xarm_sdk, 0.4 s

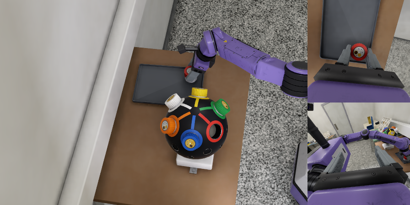R 358 -226 446, -13 98 -13, 99 11 -12, 94. L 722 82 47, 39 4 -92, 10 -99 0, 46. Base. Camera 438 1130 1585, 21 -49 -85, -96 -26 -9
right.set_servo_cartesian([358.2, -225.6, 445.5, -137.3, -79.6, 54.1])
right.set_gripper_position(850)
left.set_servo_cartesian([722.4, 82.4, 46.6, 179.9, -23.1, 5.9])
left.set_gripper_position(417)
base.move(0.0, 0.0, 0.0)

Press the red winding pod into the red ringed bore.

right.set_servo_cartesian([358.1, -225.6, 445.6, -137.4, -79.6, 54.3])
left.set_servo_cartesian([718.0, 85.3, 89.8, 178.9, -23.6, 7.3])
left.set_gripper_position(329)
base.move(-0.1, 0.0, 0.0)
